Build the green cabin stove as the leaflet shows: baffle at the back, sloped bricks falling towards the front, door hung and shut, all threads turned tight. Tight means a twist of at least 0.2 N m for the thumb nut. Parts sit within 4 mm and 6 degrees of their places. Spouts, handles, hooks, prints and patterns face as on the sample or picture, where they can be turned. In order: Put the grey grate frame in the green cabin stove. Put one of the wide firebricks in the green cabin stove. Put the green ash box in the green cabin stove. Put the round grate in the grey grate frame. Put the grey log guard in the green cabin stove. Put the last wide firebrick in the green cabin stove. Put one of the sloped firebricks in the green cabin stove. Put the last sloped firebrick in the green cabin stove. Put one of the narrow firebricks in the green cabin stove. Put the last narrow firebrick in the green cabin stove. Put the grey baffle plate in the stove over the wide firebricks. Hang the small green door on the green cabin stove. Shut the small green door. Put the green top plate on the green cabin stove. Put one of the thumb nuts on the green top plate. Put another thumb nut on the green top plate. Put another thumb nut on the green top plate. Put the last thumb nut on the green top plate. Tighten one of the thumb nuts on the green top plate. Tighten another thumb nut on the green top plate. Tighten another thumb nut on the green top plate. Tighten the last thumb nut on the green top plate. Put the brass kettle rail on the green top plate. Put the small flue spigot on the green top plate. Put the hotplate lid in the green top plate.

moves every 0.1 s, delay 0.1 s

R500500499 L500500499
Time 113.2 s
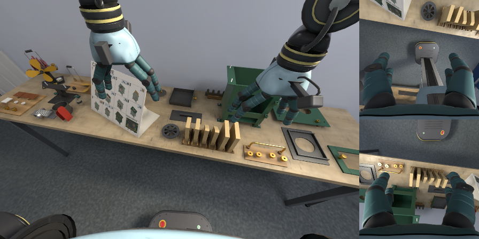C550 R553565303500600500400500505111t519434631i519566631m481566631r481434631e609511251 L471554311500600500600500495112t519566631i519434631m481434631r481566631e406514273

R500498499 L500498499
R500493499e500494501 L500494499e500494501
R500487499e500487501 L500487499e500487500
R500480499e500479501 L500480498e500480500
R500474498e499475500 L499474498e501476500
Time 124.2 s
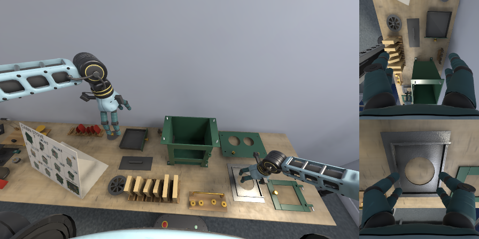C550 R595682296500600500600500495075t519454631i519546631m481546631r481454631e625575248 L440605330500600501505499600112t519566631i519434631m481434631r481566631e390538272

hold
hold
hold
L500499498
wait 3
R500513500500499500500 L499500498
R500526500
R499531499
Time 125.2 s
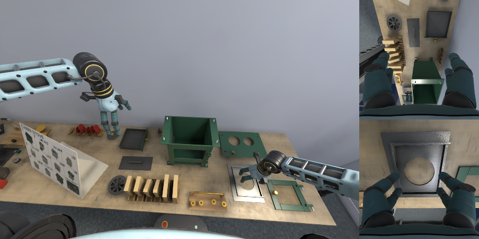C550 R595683296500600501600500495075t519454631i519546631m481546631r481454631e624575249 L440604329500600501505499600112t519566631i519434631m481434631r481566631e390538272

R499527499
R499521499 L500499499
R500517499
R500511499
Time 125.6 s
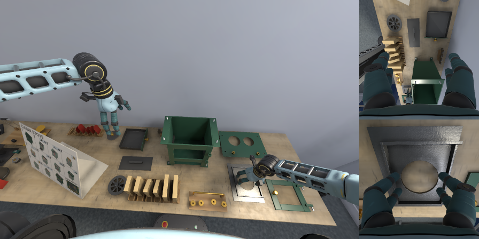C550 R595693296500600500600500496075t519454631i519546631m481546631r481454631e621581252 L440605329500600501505499600112t519566631i519434631m481434631r481566631e390538271

hold
hold
R500501499500500500500
hold
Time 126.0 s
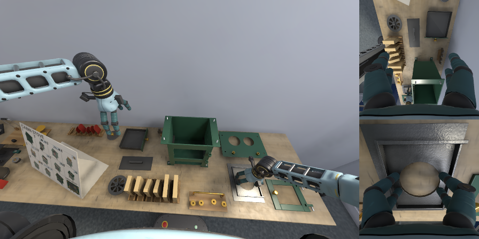C550 R596696297500600500600500496075t519454631i519546631m481546631r481454631e620583253 L440604329500600501505499600112t519566631i519434631m481434631r481566631e390538272

hold
R500500499
Rm500499500
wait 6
Rt500493500i500507500m500506500r500493500
Rt500488501i500515500m500514500r500485500
Rt500489500i500516499m500516499r500483499
Ri500514499m500514499r500486499
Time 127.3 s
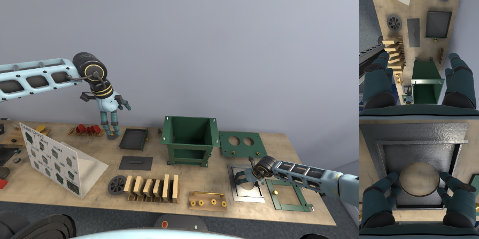C550 R595696296500600500600500496086t519449631i519551631m481551631r481449631e620583253 L440604329500600501505499600112t519566631i519434631m481434631r481566631e390538272

Rt500492499i500515497m500514498r500485497
Rt500491498i500516496m500516497r500484496
Rt500489498i500517495m500516496r500483495
Rt500488497i500518494m500518494r500482494
Rt500487497i500519494m500519494r500480494
Rt500486496i500520493m500520493r500479493
Rt500485496i500522493m500521493r500478493
Rt500483495i500523492m500522492r500477492
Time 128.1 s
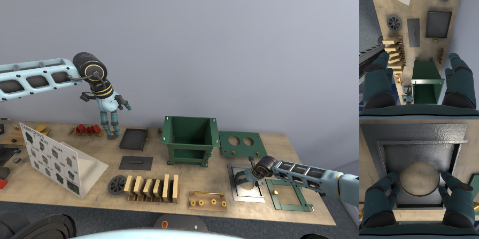C550 R595696297500600500600500496087t519448633i519552633m481552633r481448633e620583253 L440604329500600501505499600112t519566631i519434631m481434631r481566631e390538272

Rt500482495i500524491m500524491r500476491
R500498499t500481494i500525490m500525490r500475490
R500494499t500480494i500526490m500526490r500474490
R499486499t500479493i500528489m500528489r500473489
R499476499t500478493i500529489m500529489r500472489
R498462501500502500500t500477492i500531488m500530488r500471488 L498499497500500500500
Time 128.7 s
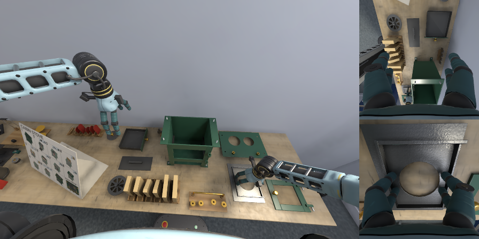C550 R595695296500600500600500496087t519448632i519551633m481551633r481448633e620582252 L440604329500600500505500600112t519566631i519434631m481434631r481566631e389538271

R497451503500505500500i500532488m500532488r500470488
R496442508501509499500t500476491i500533486m500533486r500470487
R495437513501514499500t500475491i500535486m500534486r500469487
R495435517501517499500t500474490i500536485m500535485r500468486
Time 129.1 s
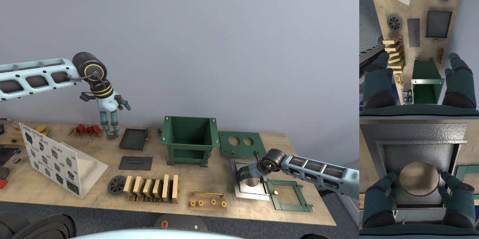C550 R595678298501600500599499489087t519447632i519551633m481551632r481448632e624575248 L440604329500600500505500600112t519566631i519434631m481434631r481566631e389538271

R494433519501519499500t500472489i500537483m500537484r500467485
R494432519501520498500i500538483m500538483r500466485
R493432519501520498500t500470488i500539482m500539482r500465484
R493432519501520498500i500540481m500540482r500464484
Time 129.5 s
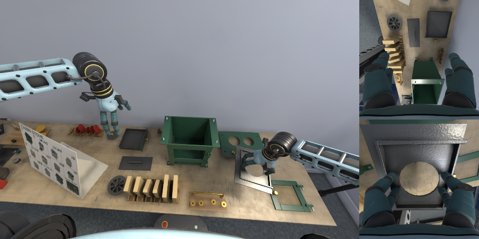C550 R593660303503600501595497469087t519447632i519551633m481551632r481447632e627568245 L440604329500600500505500600112t519566631i519434631m481434631r481566631e389538271

R493432519501520499500t500469487i500541480m500541480r500463483
R493432519501520499500t500468486i500542479m500542479r500462482
R491433520501520499500t500467486i500544478m500543479r500461482e497489515
R485437521501520498500t500466485i500545477m500545478r500460481e494490523
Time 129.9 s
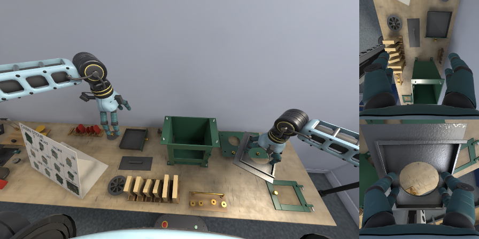C550 R591635311506600501583496444087t519447632i519551633m481551632r481447632e627564246 L440604329500600500505500600112t519566631i519434631m481434631r481566631e389538271

R477444523500521498500t500465485i500546476m500545477r500459480e489493533
R466455526500521498500i500547475m500546476e484496541
R456466528500522498500m500547475r500458479
R447478528501521498500t500465484r500457478
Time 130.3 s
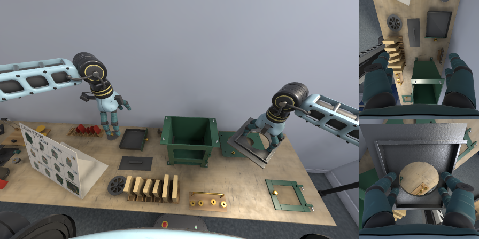C550 R583619319508600499565494425087t518447632i519551633m481551633r481447632e624562255 L440604329500600500505500600112t519566631i519434631m481434631r481566631e389538271

R441486527501520498500t500464484
R437492524501519499500r500457477
R436494520500519499500r500456477
R435495516500519499500r500456476
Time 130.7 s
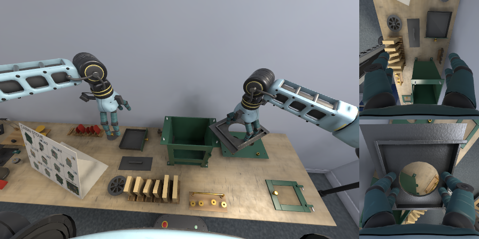C550 R566615327510599496546492412087t519447632i519551633m481551633r481447632e613563272 L440605329500600500505500600112t519566631i519434631m481434631r481566631e390538271

R434495511500518499500r500455475
R433495508500518499500
R433495505500518499500
R433495503501518499500
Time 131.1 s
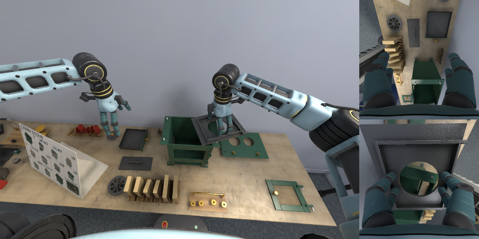C550 R541615332511599492520490403087t518447633i519551633m481551633r481447632e596565286 L440605329500600500505500600112t519566631i519434631m481434631r481566631e390538271

R435495502501518499500
R445500501500515499500
R460506500500511500500
R477508499501506501500
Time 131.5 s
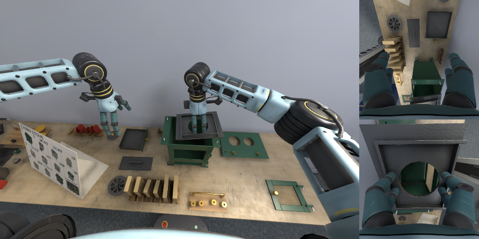C550 R520616334511599489499489401087t518447633i519551633m481551633r481447632e578565293 L440605329500600500505500600112t519566631i519434631m481434631r481566631e390538271

R490504499
R498499498501500501500
hold
hold
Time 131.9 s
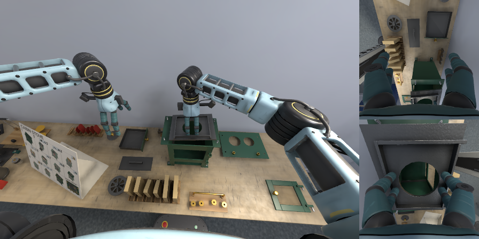C550 R516619334510599489495489401087t518447633i519551633m481551633r481447632e572566294 L440605328500600500505500600112t519566631i519434631m481434631r481566631e390538271

hold
hold
hold
Rt501464483
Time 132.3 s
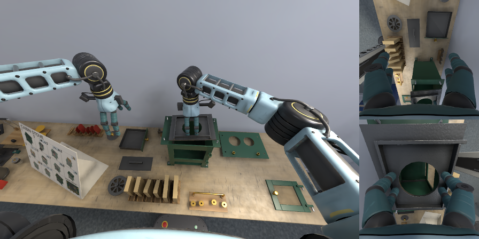C550 R516619334510599489495489401087t518447633i519551633m481551633r481447632e572567294 L440605329500600500505500600112t519566631i519434631m481434631r481566631e390538271

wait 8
L502498497
hold
hold
L502499497
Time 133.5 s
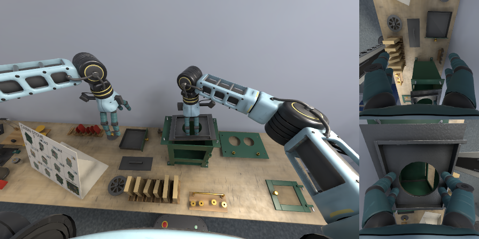C550 R516619334510599489495489401087t519447632i519551633m481551633r481447632e572567294 L441604328500600500505500600112t519566631i519434631m481434631r481566631e390538271

Rr500455476
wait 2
R502505498
R502514499
R500516501500501499500
